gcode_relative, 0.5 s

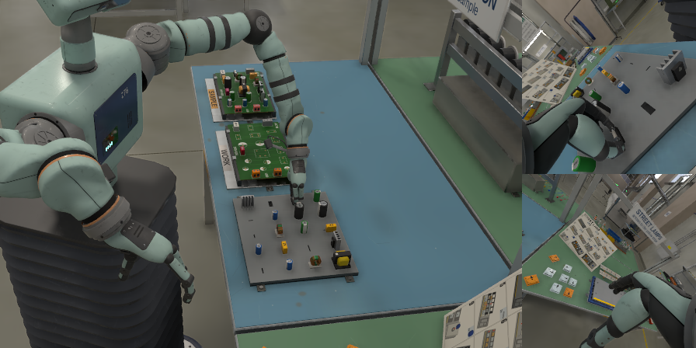R 366 -434 422, 0 0 -100, 100 0 0, 81, tips 13 -10 103, 18 89 104, 3 90 105. L 426 308 15, 0 0 -100, -43 90 0, 14, tips 13 -21 104, 13 -57 105, 5 -37 62. Base. Camera 635 -942 1040, -19 78 -60, 96 27 4

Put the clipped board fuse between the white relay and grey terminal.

T2 G91 G1 X-8.0 Y11.9 Z37.7 A0.0 B0.0 C0.0 S0.0
T2 M100 (thumb) -0.6 -2.0 -0.3
T2 M100 (index) 0.1 2.2 -1.0
T2 M100 (middle) 0.1 -0.1 -3.8
